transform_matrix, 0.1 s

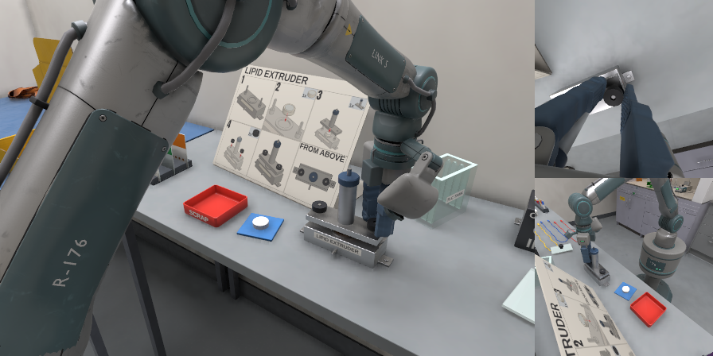R 560 -303 76, 0 0 -100, -86 -50 0, 29. Camera -7 -267 473, 84 26 -47, 28 -96 -4
matrix: 0.503 -0.865 -0.003 0.560 -0.864 -0.503 0.004 -0.303 -0.005 0.000 -1.000 0.076; gripper: 0.029

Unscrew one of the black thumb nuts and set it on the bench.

matrix: 0.607 -0.795 0.008 0.564 -0.795 -0.607 0.000 -0.304 0.005 -0.006 -1.000 0.076; gripper: 0.019
